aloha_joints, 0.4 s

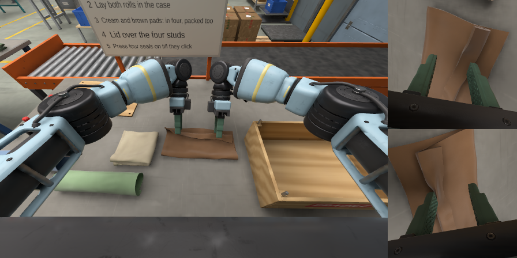R joints 111 14 -94 61 113 -104 -40, 503 -91 55, -57 3 -82, -82 1 57, 44. L joints 108 4 -87 48 104 -110 -44, 520 59 54, -57 3 -82, 82 -1 -57, 44. Torso joints 386. Base. Head 0 53. Camera 196 0 480, 60 0 -80, 0 -100 0
[1.889, 0.066, -1.522, 0.831, 1.822, -1.926, -0.763, 0.40, 1.936, 0.238, -1.634, 1.060, 1.980, -1.815, -0.693, 0.40, 0.386, 0.000, 0.000, 0.000, 0.001, 0.925]

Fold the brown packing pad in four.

[1.937, 0.225, -1.533, 1.208, 1.785, -1.760, -0.573, 0.31, 1.994, 0.340, -1.635, 1.349, 1.880, -1.695, -0.530, 0.30, 0.385, 0.000, 0.000, 0.000, 0.001, 0.925]
